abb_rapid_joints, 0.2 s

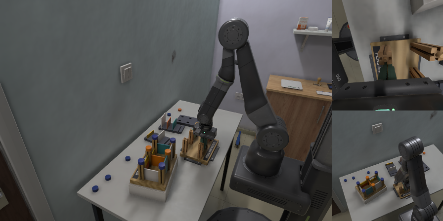R joints -7 36 125 -1 19 -82, 347 -30 62, 0 0 -100, 100 -1 0, 3. Torso joints 463. Base. Camera 121 838 747, 41 -78 -47, -89 -46 1
MoveAbsJ [-7.3,35.5,125.3,-0.5,19.4,-81.9], vmax, fine, tool0;
g_MoveTo 2.7;
Set_torso [462.7];
Set_base [0.0,0.0,0.0];

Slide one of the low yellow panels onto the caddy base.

MoveAbsJ [-7.3,37.2,125.4,-0.6,17.5,-81.8], vmax, fine, tool0;
g_MoveTo 3.7;
